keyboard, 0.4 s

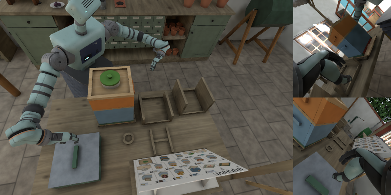R -309 709 214, 1 100 1, 99 -1 17, 36, tips 12 15 104, 20 63 105, 6 64 106. L 118 810 840, -20 88 -44, 37 48 80, 37, tips 12 -14 104, 20 -64 105, 5 -64 105. Base. Camera 985, 7 82 57, 100 -8 0

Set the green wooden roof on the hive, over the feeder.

R> a14 f85 s27
